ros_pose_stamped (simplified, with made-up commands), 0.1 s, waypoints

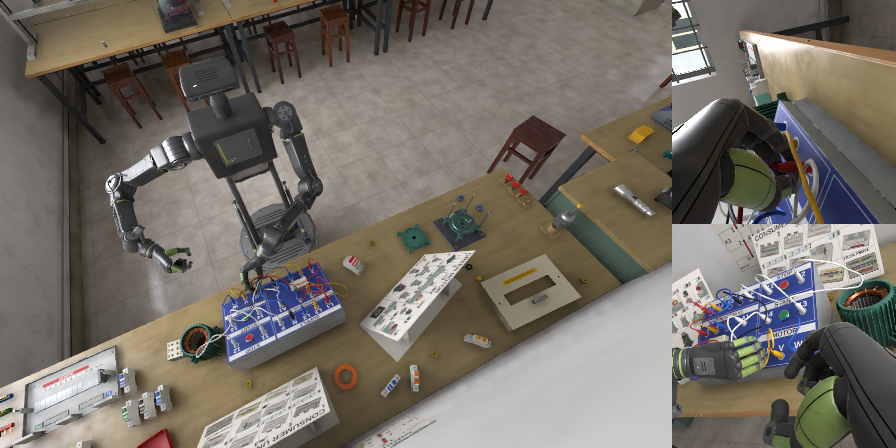R 399 -327 970, 11 89 -44, 99 -11 3, 12, tips 17 28 106, 17 66 108, 6 43 74, -10 40 66, -22 40 60. L 571 -165 866, 79 -29 -54, 37 93 5, 4, tips 15 -36 124, 21 -60 125, 4 -50 125, -13 -49 122, -27 -51 109. Base. Camera 1087 5 2018, -48 18 -86, 42 90 -4
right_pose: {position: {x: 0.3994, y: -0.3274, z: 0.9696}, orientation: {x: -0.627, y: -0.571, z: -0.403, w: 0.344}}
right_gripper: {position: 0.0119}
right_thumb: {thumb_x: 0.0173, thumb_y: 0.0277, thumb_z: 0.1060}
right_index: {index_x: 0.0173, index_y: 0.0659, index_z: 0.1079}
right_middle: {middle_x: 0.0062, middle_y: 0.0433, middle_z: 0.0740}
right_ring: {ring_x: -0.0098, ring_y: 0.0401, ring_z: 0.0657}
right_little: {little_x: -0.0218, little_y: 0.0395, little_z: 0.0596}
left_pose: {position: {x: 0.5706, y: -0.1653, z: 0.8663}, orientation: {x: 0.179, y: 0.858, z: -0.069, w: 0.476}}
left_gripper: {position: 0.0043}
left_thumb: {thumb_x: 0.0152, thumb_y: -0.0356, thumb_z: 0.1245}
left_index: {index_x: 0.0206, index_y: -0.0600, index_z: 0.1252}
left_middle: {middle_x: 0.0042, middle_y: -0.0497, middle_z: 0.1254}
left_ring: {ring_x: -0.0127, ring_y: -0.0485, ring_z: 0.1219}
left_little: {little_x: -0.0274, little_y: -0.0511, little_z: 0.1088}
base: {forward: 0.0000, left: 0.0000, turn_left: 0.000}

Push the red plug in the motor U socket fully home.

right_pose: {position: {x: 0.3991, y: -0.3273, z: 0.9697}, orientation: {x: -0.623, y: -0.572, z: -0.406, w: 0.345}}
right_gripper: {position: 0.0125}
right_thumb: {thumb_x: 0.0172, thumb_y: 0.0277, thumb_z: 0.1060}
right_index: {index_x: 0.0177, index_y: 0.0663, index_z: 0.1071}
right_middle: {middle_x: 0.0062, middle_y: 0.0433, middle_z: 0.0741}
right_ring: {ring_x: -0.0098, ring_y: 0.0400, ring_z: 0.0657}
right_little: {little_x: -0.0216, little_y: 0.0395, little_z: 0.0597}
left_pose: {position: {x: 0.5712, y: -0.1656, z: 0.8663}, orientation: {x: 0.177, y: 0.859, z: -0.072, w: 0.474}}
left_gripper: {position: 0.0000}
left_thumb: {thumb_x: 0.0162, thumb_y: -0.0520, thumb_z: 0.1196}
left_index: {index_x: 0.0208, index_y: -0.0521, index_z: 0.1229}
left_middle: {middle_x: 0.0042, middle_y: -0.0469, middle_z: 0.1235}
left_ring: {ring_x: -0.0127, ring_y: -0.0503, ring_z: 0.1221}
left_little: {little_x: -0.0274, little_y: -0.0514, little_z: 0.1088}
base: {forward: 0.0000, left: 0.0005, turn_left: 0.000}
